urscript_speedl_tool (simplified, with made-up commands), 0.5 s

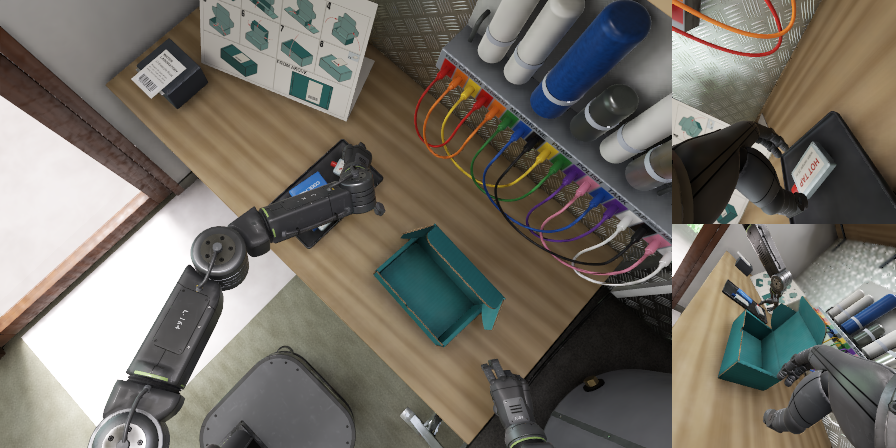R 303 904 -109, 7 96 27, -21 -25 95, 38, tips 13 14 104, 20 65 106, 5 65 105, -8 33 56, -18 33 50. L 35 1006 368, -36 91 18, -45 0 -89, 54, tips 12 -6 104, 20 -73 105, 5 -73 105, -8 -34 55, -18 -32 50. Base. Camera 1059, 0 98 22, 100 0 0

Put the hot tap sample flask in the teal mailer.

right: speedl(in_tool([0.000, 0.000, 0.000, 0.00, 0.00, 0.00]), a=5)
right: rq_move(134)
right: set_thumb([0.000, 0.000, 0.000])
right: set_index([0.000, 0.000, 0.000])
right: set_middle([0.000, 0.000, 0.000])
right: set_ring([0.000, 0.000, 0.000])
right: set_little([0.000, 0.000, 0.000])
left: speedl(in_tool([0.016, 0.000, 0.037, 0.00, 0.00, 0.00]), a=5)
left: rq_move(80)
left: set_thumb([0.000, 0.000, 0.000])
left: set_index([0.000, 0.000, 0.000])
left: set_middle([0.000, 0.000, 0.000])
left: set_ring([0.000, 0.000, 0.000])
left: set_little([0.000, 0.000, 0.000])
set_base([0.000, 0.000, 0.000])
